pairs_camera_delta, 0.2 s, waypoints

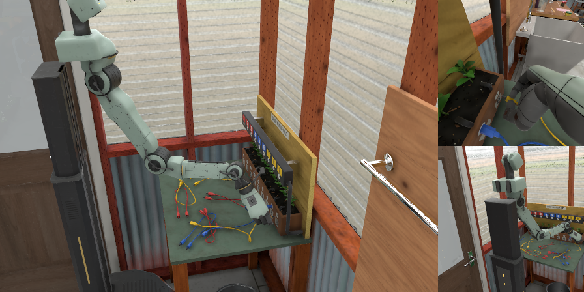R 216 316 1717, 44 64 63, 21 61 -76, 0, tips 23 42 129, 24 67 132, 8 54 76, -13 52 68. Base. Camera 1121, -2 -89 -45

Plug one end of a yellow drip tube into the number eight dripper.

position x=+0 y=+0 z=+0 rotation rx=+0.0 ry=+0.1 rz=-0.1 thumb thumb_x=+3 thumb_y=+23 thumb_z=-14 index index_x=+6 index_y=-23 index_z=-17 middle middle_x=+0 middle_y=+0 middle_z=+0 ring ring_x=+0 ring_y=+0 ring_z=+0 | base forward=+0 left=+0 turn_left=+0.0
